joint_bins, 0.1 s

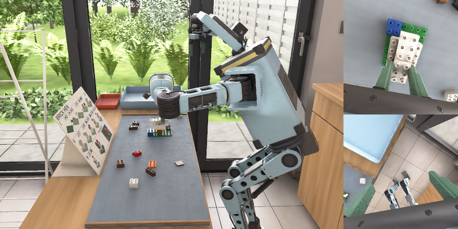R joints 153 55 -87 99 -67 115 -109, 459 -320 1111, 0 0 -100, -38 -93 0, 110. L joints 113 48 -80 114 87 -95 92, 467 213 852, -2 0 -100, 45 -89 -1, 31. Torso joints 337. Base. Camera -136 1547 1446, 36 -86 -36, -92 -38 0

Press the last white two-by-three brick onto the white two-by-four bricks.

128 128 128 128 128 128 128 255 127 128 128 128 127 129 128 50 128 128 128 128
